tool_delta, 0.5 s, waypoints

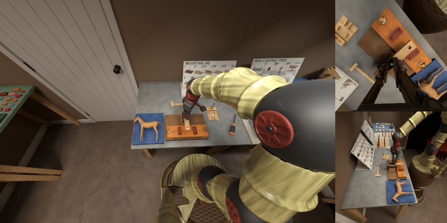R 134 671 378, 1 100 0, -63 0 -77, 16. Base. Head 0 58. Camera 805, 0 85 52, 100 0 0

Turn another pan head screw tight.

R498501500499500374500 B500500500
